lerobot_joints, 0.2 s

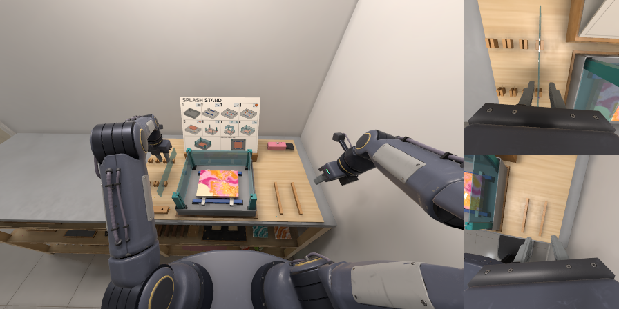R joints -104 14 -128 114 2 54 -41, 366 -329 262, 25 7 -97, 26 -97 0, 40. L joints -6 48 -35 67 7 64 -24, 578 349 128, 0 0 -100, -7 -100 0, 30. Torso joints 577. Base. Head 0 47. Camera 53 0 731, 68 0 -73, 0 -100 0
{"right_j1.pos": -104.2, "right_j2.pos": 13.7, "right_j3.pos": -127.9, "right_j4.pos": 114.2, "right_j5.pos": 2.5, "right_j6.pos": 54.4, "right_j7.pos": -41.2, "right_grip.pos": 36, "left_j1.pos": -6.0, "left_j2.pos": 48.5, "left_j3.pos": -34.7, "left_j4.pos": 66.5, "left_j5.pos": 6.8, "left_j6.pos": 64.4, "left_j7.pos": -23.9, "left_grip.pos": 27, "t1.pos": 577.0, "forward.pos": 0.0, "left.pos": 0.0, "turn_left.pos": 0.0, "pan.pos": 0.0, "tilt.pos": 47.0}

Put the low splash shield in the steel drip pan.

{"right_j1.pos": -104.2, "right_j2.pos": 13.7, "right_j3.pos": -127.9, "right_j4.pos": 114.2, "right_j5.pos": 2.5, "right_j6.pos": 54.4, "right_j7.pos": -41.2, "right_grip.pos": 36, "left_j1.pos": -4.6, "left_j2.pos": 49.6, "left_j3.pos": -34.9, "left_j4.pos": 66.5, "left_j5.pos": 7.6, "left_j6.pos": 63.2, "left_j7.pos": -22.3, "left_grip.pos": 27, "t1.pos": 577.1, "forward.pos": -0.1, "left.pos": 0.0, "turn_left.pos": 0.0, "pan.pos": -0.1, "tilt.pos": 47.0}
